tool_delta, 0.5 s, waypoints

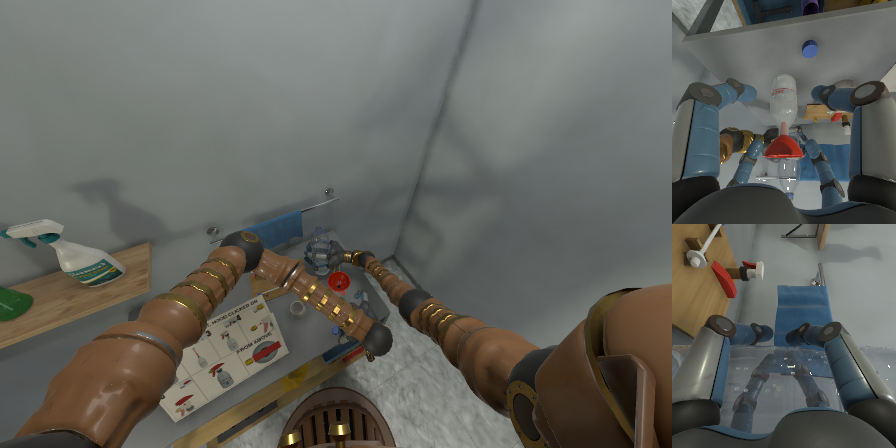R -135 878 632, -98 0 17, 12 -71 69, 32, tips 0 -34 175, 20 -4 173, -4 17 173, -29 1 173. L 51 861 333, -20 81 55, -47 42 -78, 109, tips 0 64 178, 64 0 178, 0 -64 178, -64 0 179. Base. Camera 1038, 0 74 68, 100 0 0

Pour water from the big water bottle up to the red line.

R495494500500500500485t500504499i491504496m504490496r506499498 L500500500500500500501t500500500i500500500r500500500 B500500500
